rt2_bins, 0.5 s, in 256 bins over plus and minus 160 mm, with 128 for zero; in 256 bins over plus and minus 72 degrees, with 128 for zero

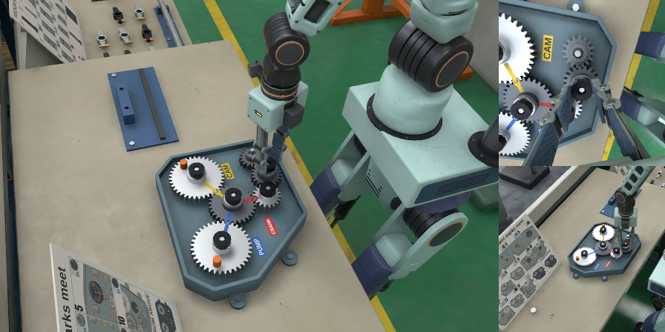R 299 -32 101, 0 0 -100, -91 -41 1, 32. Base. Camera 605 551 828, -27 -60 -75, -94 34 7

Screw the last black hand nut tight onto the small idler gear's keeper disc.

0 128 128 128 128 128 128 170 128 128 128
